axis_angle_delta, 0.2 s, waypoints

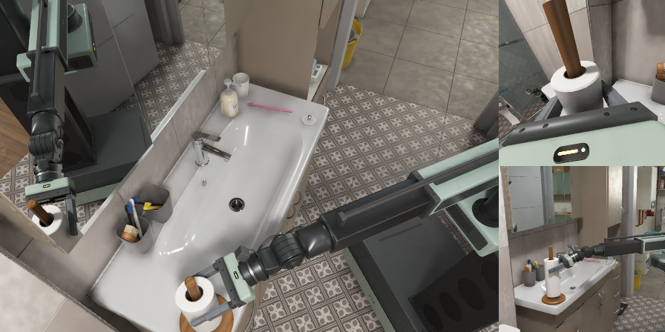R 9 1005 1057, -4 95 -30, 100 4 0, 76. Camera -261 956 1953, 54 -20 -82, -36 -93 -1

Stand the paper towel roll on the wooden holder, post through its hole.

position: 0.0 0.0 -1.7; rotation: 1.00 0.03 -0.01 0.6; gripper: 7.3
